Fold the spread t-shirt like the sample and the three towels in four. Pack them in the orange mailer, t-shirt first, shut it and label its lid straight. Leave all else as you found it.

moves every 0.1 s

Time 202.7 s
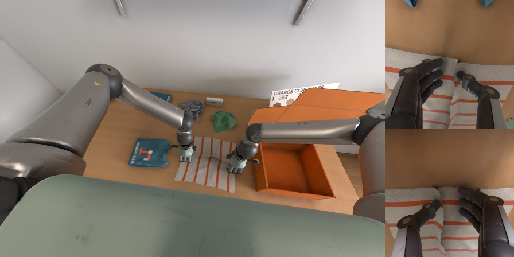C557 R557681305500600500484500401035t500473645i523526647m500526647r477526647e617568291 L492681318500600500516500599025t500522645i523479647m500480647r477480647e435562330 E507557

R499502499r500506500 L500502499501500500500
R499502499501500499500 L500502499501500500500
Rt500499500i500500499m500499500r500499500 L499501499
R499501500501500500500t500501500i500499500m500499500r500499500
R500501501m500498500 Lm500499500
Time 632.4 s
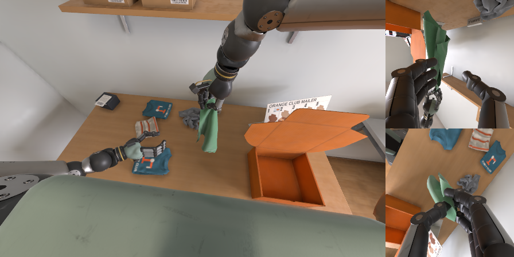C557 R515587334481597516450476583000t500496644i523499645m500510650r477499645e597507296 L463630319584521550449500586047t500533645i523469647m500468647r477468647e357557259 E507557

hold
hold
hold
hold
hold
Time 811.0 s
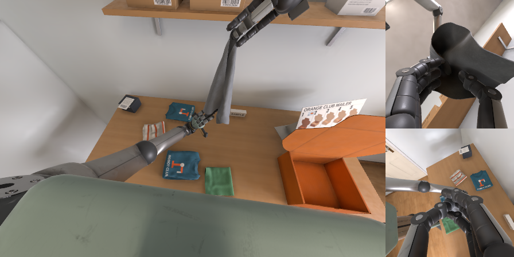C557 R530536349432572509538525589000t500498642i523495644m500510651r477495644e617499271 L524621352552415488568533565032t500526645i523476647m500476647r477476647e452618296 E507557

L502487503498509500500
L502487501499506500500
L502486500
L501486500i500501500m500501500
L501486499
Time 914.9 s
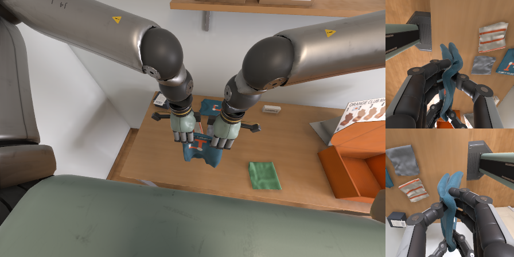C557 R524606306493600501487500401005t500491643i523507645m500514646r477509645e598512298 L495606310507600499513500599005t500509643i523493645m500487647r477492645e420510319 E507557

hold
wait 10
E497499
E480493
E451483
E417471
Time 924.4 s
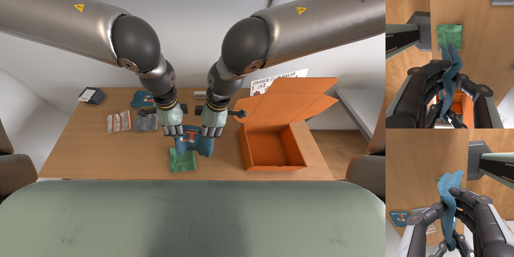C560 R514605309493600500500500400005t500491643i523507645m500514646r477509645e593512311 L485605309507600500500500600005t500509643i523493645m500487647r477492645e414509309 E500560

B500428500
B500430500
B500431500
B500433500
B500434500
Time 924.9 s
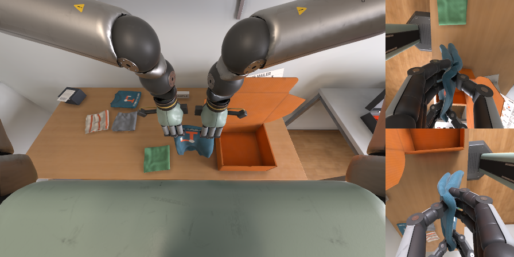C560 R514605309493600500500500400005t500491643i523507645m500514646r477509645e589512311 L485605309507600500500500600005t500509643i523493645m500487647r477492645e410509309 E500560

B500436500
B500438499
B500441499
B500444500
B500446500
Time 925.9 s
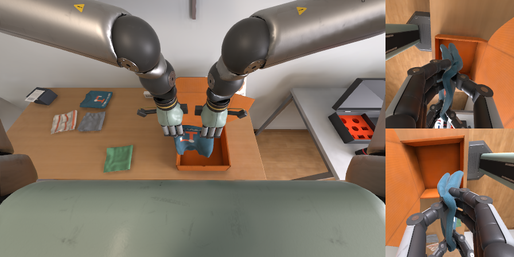C560 R514605309493600500500500400005t500491643i523507645m500514646r477509645e590512311 L485605309507600500500500600005t500509643i523493645m500487647r477492645e411509309 E500560

B500470500
B500476500
B500481500
B500485500
B500489500
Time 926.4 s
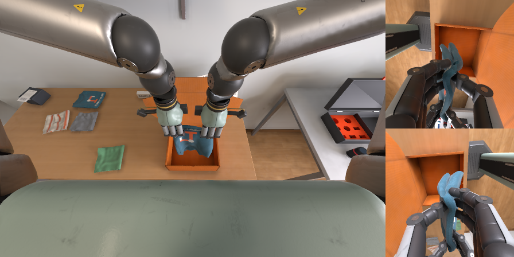C560 R514605309493600500500500400005t500491643i523507645m500514646r477509645e588512311 L485605309507600500500500600005t500509643i523493645m500487647r477492645e409509309 E500560

B500494500
hold
hold
hold
hold
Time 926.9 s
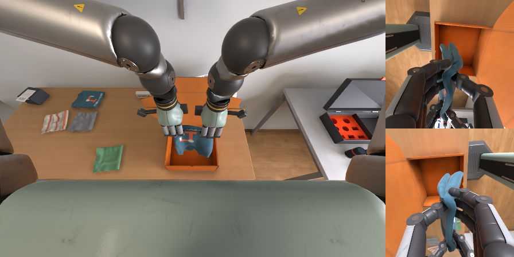C560 R514605309493600500500500400005t500491643i523507645m500514646r477509645e589512311 L485605309507600500500500600005t500509643i523493645m500487647r477492645e410509309 E500560

hold
hold
R500503499 L500503499
R499508499 L499508499
R498512500 L498512499
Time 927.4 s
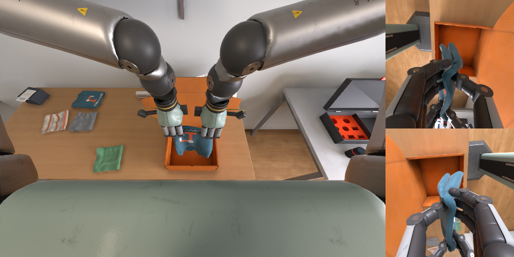C560 R514607309493600500500500400005t500491643i523507645m500514646r477509645e588513312 L485607309507600500500500600005t500509643i523493645m500487647r477492645e410510310 E500560

R498514500 L497515499
R498517499 L497517499
R499518499 L498518499
R499518499 L498518499
R499518499 L498518499
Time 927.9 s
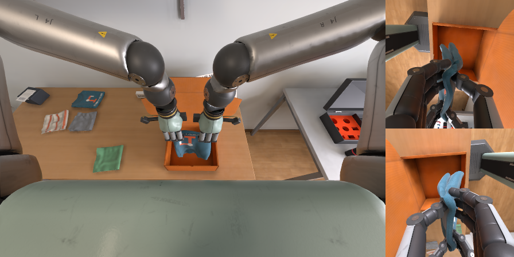C560 R513616310493600500500500400005t500491643i523507645m500514646r477509645e586519315 L484616309507600500500500600005t500509643i523493645m500487647r477492645e411517313 E500560

R499518499500499500500 L499517499
R500517499 L499517498500499501500
R500516497500500500500 L500516497e507507505
R501515495 L500515496500500500500e504508504
R501515491499500500500 L500514492499500500500
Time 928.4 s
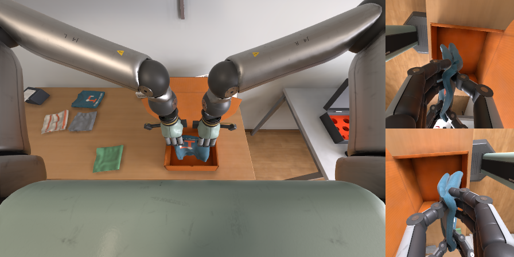C560 R513626309494600499500499400005t500491643i523507645m500514646r477509645e584526318 L484626309506600499500501600005t500509643i523493645m500487647r477492645e413522315 E500560

R500514488 L500515488
R500514485499500500500e494508503 L499515485499500500500
R500514485499500500500 L499514484
R500514485499500500500 L500514485499500500500
R501514486499500500500 L500514486
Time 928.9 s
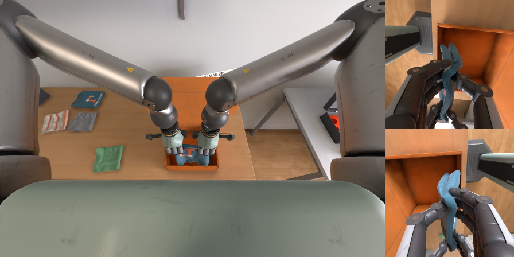C560 R513634302494600497501497400005t500491643i523507645m500514646r477509645e581531320 L484634302506600497500503600005t500509643i523493645m500487647r477492645e416529318 E500560

R501515488 L500516488
R501517489 L500517489
R500517490 L500517491
R500517492m500492498 L499517493
R500516499502500500500 L500515499502500500500
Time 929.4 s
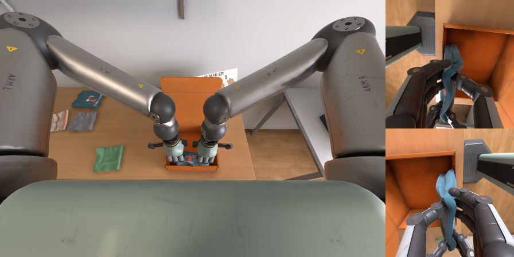C560 R513644297494600497501497400005t500491643i523507645m500514647r477509645e578539322 L484644297506600497499503600005t500509643i523493645m500487647r477492645e418537321 E500560

R500514505504500500500 L500514505504500500500e505509502
R501513510504500500500i500497499m500491497 L500514510505500500500e502506502
R501513513505500500500 L499513513505500500500
R500512514 L499511514504500500500
R500511514503500500500 L500511514503500500500
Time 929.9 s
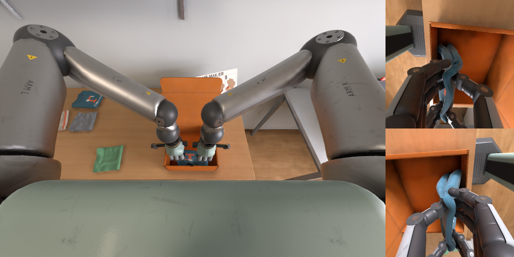C560 R513652303494600503501503400005t500491643i523506644m500513647r477509645e576544323 L483652303506600504500496600005t500509643i523493645m500487647r477492645e420542322 E500560

R500510515503501500500 L500510515503500500500
R500510515503500501500 L499510515503500500500
R500510514503500501500 L499510514503500500500
R500510514503500500500 L500510514
R500510514503500500500e498502501 L500510515502500500500
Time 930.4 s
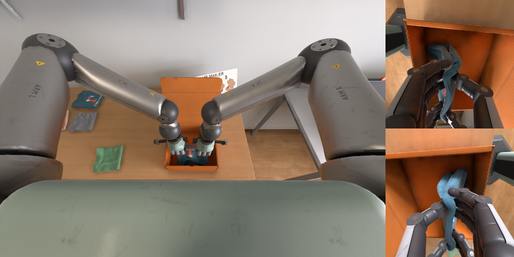C560 R513658312494599508501509400005t500491643i523506644m500513647r477509645e577548323 L484658312506599508500492600005t500509643i523493645m500487647r477492645e420545322 E500560

R500510515503500500500e499503501 L499510515503500500500
R500510515 L499510514
R500511513502500500500 L500511513502500500500
R500511513 L500511513502500500500
R500512513502500500500 L500512513502500500500
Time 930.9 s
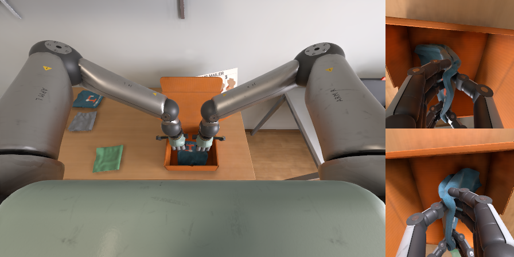C560 R513664320494599512501512401004t500491643i523506644m500513647r477509645e576551323 L484663320506599512500488599005t500509643i523493645m500487647r477492645e420549322 E500560

R500511513 L500512513502500500500e501506501
R500512513502500500500 L499512513502500499500e501504500
R500512513502500501500 L499511514502500499500e500505500
R500512512502500501500 L499512513502500500500
R501512513 L500512512
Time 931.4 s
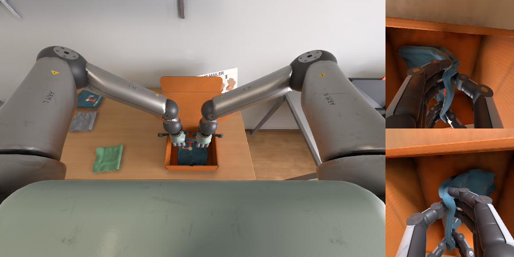C560 R513670328494599515501515401004t500491643i523506644m500513647r477509645e576555323 L483670328506599515500485599005t500509643i523493645m500487647r477492645e421552322 E500560

R500513512501500500500 L500513512
R500513511 L500513512501500500500
R500513511502501500500 L500513512502500500500e499515498
R500514511 L499514511e496521496
R500514510 L499514510
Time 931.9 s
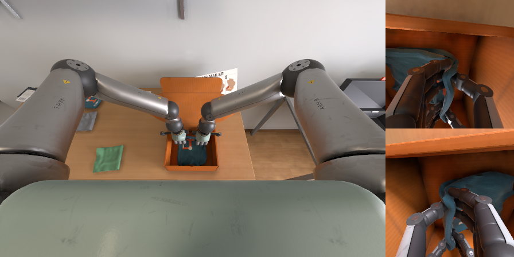C560 R513678334494598517500517401004t500491643i523506644m500513647r477509645e574560322 L484678334506598517500483599005t500509643i523493645m500487647r477492645e421560321 E500560

R500514508 L499514508
R500512507 L500511508
R500509506 L500509505
R501506503 L500506503
R500503501e503507498 L500503501
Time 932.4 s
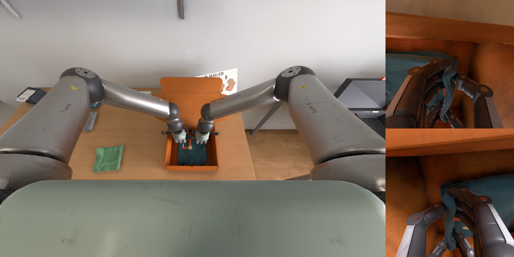C560 R513685339494598517500517401004t500491643i523506644m500513647r477509645e572564322 L483685339506598517500483599005t500509643i523493645m500487647r477492645e422565320 E500560

R500500500e502504499
Re501500500
hold
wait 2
R501500499
R502500499 L501499499
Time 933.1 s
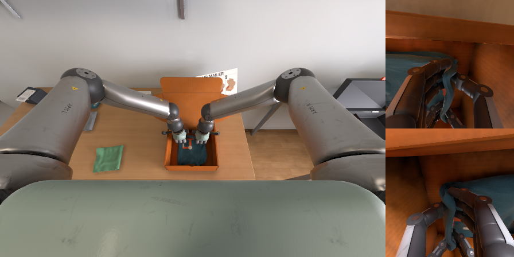C560 R513685339494598517500517401004t500491643i523506644m500513647r477509645e573565322 L483685339506598517500483599005t500509643i523493645m500487647r477492645e422565320 E500560

hold
hold
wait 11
L500499499501500500500
R501499499501500500500
R501499499502500500500t500505498i500500501m500493498r500498500 L500500500502500500500t500494498i500501500m500507498r500503500
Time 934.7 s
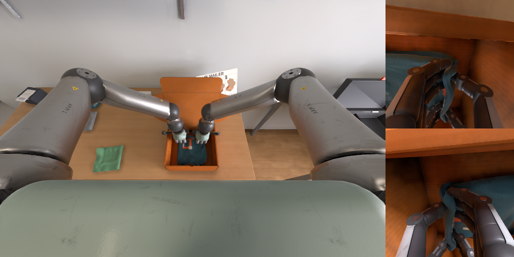C560 R513685339494598517500517402004t500491643i523506644m500513647r477509645e573565321 L484685339506598518500482598005t500509643i523493645m500487647r477492645e423565321 E500560

R500499500502500500500t500499500i500504501m500497499r500502501 Lt500501500i500497501m500503499r500498501
R500499501502500500500t500494502i500508502m500501500r500505502 L500499500502500500500t500506502i500493502m500499500r500495501
R500500501502500500500i500506502m500499500r500504501 Lt500505501i500494501m500501499r500496500
R500500501502500500500t500492501i500508501m500503499r500507500 L499499501502500500500t500508501i500492501m500497500r500493500
R500499501503500500500t500495501i500502500m500501499r500502500 L500499502503500500500t500504500i500498500m500499499r500498500
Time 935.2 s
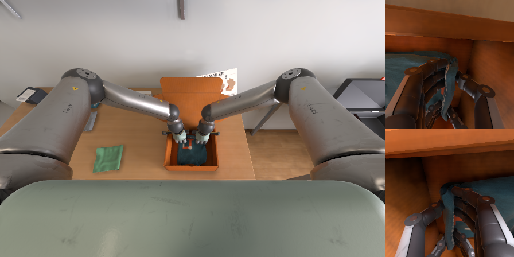C560 R513686340494598521500521402011t500485645i523513647m500514647r477513647e573566321 L484685340506598521500479598011t500515645i523487647m500486647r477487646e422565320 E500560

R500498501504500500500t500492500i500504500m500504500r500504500 L500499502504500500500t500506500i500496500m500496500r500496500
R500498502506500500500t500498500i500501500m500501500r500501500 L500499502506500500500t500501500i500499500m500498500r500499500
R500498505508500501500t500497500i500505500m500504500r500504500 L500498504508500500500t500504500i500495500m500495500r500496500
R500498506508500501500t500500499i500502500m500502500r500502500e505506498 L500497506508500500500t500501500i500498500m500498500r500498500e497506498
R500496506506500500500t500497500i500505500m500505500r500505500e504505498 L500496506506500500500t500504500i500495500m500495500r500495500
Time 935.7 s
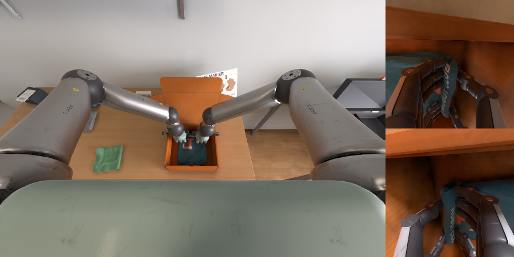C560 R513685343494595531500531405020t500480645i523517647m500517646r477517647e575567321 L484685343506595531500469595020t500520645i523483647m500482647r477483646e422566320 E500560

R500493504504500500500t500496500i500505500m500505500r500505500 L500493505504499500500t500504500i500495500m500496500r500495500
R500488502i500504500 L500488502i500496500
R500484500500500500500t500499500i500501500m500501500r500501500 L500484500500500500500t500501500i500499500m500499500r500499500
R500481500t500498500i500501500m500501500r500501500 L501481500t500502500i500499500m500499500r500499500
R500481499499500500500i500501500m500501500r500501500 L501480499499500500500t500502500i500499500m500499500r500499500
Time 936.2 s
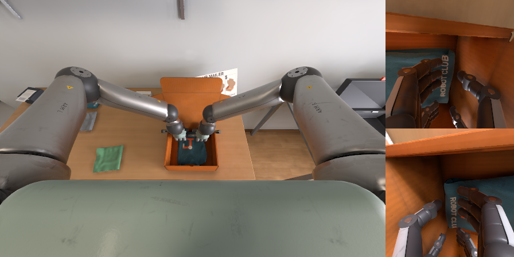C560 R513679345494593535500535406028t500477645i523522647m500522646r477522647e576564321 L484679345506594535500465594028t500523645i523478647m500478647r477478647e420563320 E500560

R500482499498500500500t500498500 L501481499498500500500t500503500i500498500
R500483497497500499500i500501500m500501500r500501500 L500484498497500500500i500499500m500499500r500499500
R500483497497500499500i500501500m500501500r500501500 L500484497497500500500t500503500i500499500m500499500r500499500
R500484496497500500500t500499500i500501500m500502500r500502500 L500484496497500500500i500499500m500498500r500499500
R500484495497500500500i500501500r500501500 L500484494496500500500r500499500
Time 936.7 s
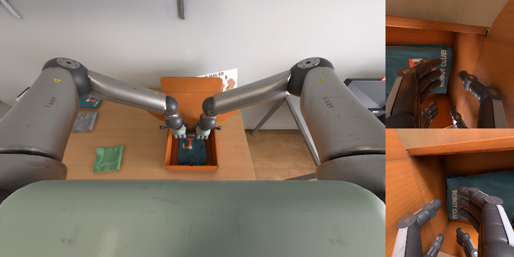C560 R513669344494595530500530405031t500475645i523524647m500524646r477524647e578558322 L484669344506595530500469595033t500527645i523476647m500476647r477476647e418557320 E500560

R501484494497500500500t500499500i500501500r500501500 L501484493496500500500i500499500r500499500
R501485493496500500500t500499500i500501500 L500484493497500501500r500499500
R501485493497500500500t500499500i500501500m500501500r500501500 L500485493497500500500i500499500m500499500r500499500
R500485493497500500500t500499500e500487501 L500485494497500500500r500499500
R500485493497500500500t500499500i500501500r500501500e501488500 L499485494497500500500i500499500r500499500e497489501
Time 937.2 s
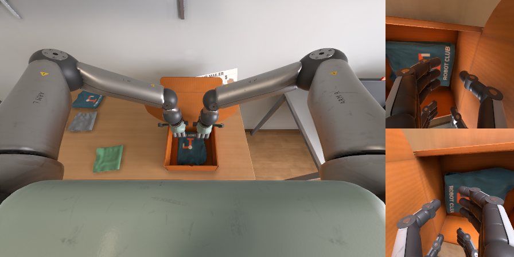C560 R513661340493597524500525403034t500474645i523525647m500525647r477525647e580551322 L484661340506597524500476597035t500527645i523475647m500475647r477475647e416552320 E500560

R500485493497500500500t500499500r500501500 L499485493498500499500r500499500e496489499
R502485493498500501500t500499500i500501500m500501500r500501500 L499485492498500499500t500501500i500499500m500499500r500499500e494491499
R503486492498500501500t500499500 L499486491497500499500r500499500e495491499
R502486492497500501500t500499500i500501500r500501500 L499486492497500499500i500499500m500499500r500499500
R502486492t500499500m500501500 L498486492498500499500
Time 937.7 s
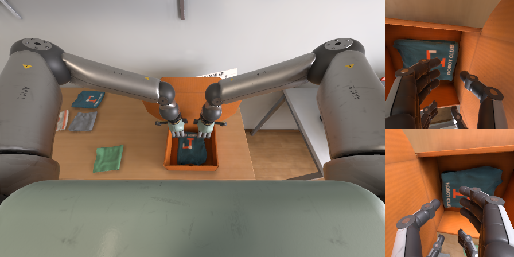C560 R514654337492598520500520402036t500473645i523526647m500526647r477526647e583547321 L483654337508598520499480598036t500528645i523474647m500474647r477474647e413546320 E500560

R503486491498499501500i500501500r500501500 L497486491498500499500t500501500i500499500m500499500r500499500
R503487490497499501500t500499500m500501500r500501500 L497486490497501499500
R503487490497500501500i500501500 L497487491i500499500m500499500r500499500
R504487491t500499500m500501500r500501500 L498488491498500499500t500501500
R504489492498500500500 L498489491498500499500
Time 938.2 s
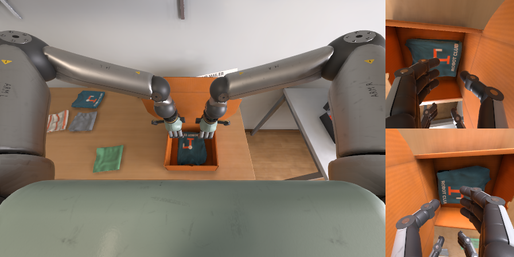C560 R516647332490598516500516401038t500472645i523527647m500527647r477527647e588542319 L481647332510598516500484599038t500529645i523473647m500473647r477473647e409542318 E500560

R502492493 L498491493498500500500
R501494495499500501500 L498494495
L499497497
hold
hold
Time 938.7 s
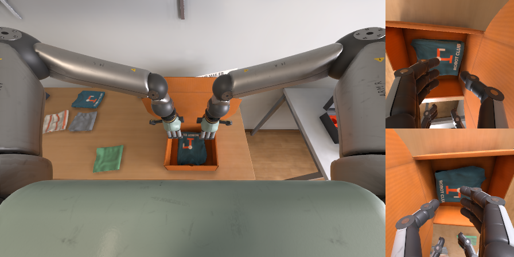C560 R516644330489598514500514401039t500471645i523527647m500528647r477527647e589541319 L481644330510599514500486599039t500529645i523473647m500473647r477473647e407541317 E500560

hold
B500504500
B500512500
B500521500
L496499499500500499500 B500530500
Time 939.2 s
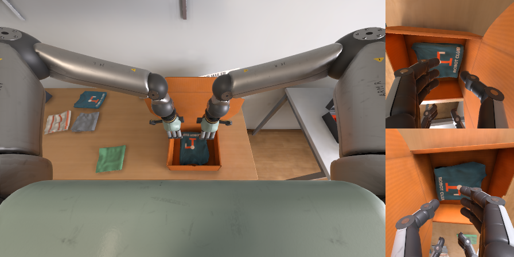C560 R515644330489598514500514401039t500471645i523527647m500528647r477527647e589541319 L480644330510599514500486599039t500529645i523473647m500473647r477473647e407541317 E500560

B500538500
B500545500
B500550501
B500556501
R501499499 B500561500
